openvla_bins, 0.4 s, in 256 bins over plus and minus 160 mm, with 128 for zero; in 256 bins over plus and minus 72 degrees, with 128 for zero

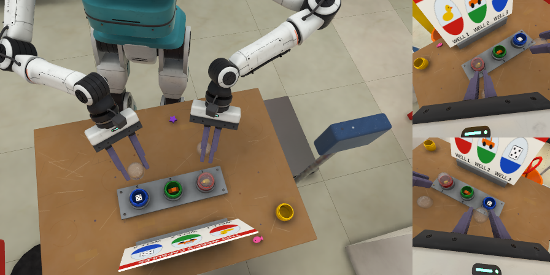R -196 89 868, 26 78 57, -81 50 -31, 49. L 2 57 905, -16 84 53, -98 -18 -1, 13. Base. Camera 925, 9 -41 -91

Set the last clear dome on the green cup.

135 176 121 128 128 128 91 127 94 160 127 132 136 139 128 128 128
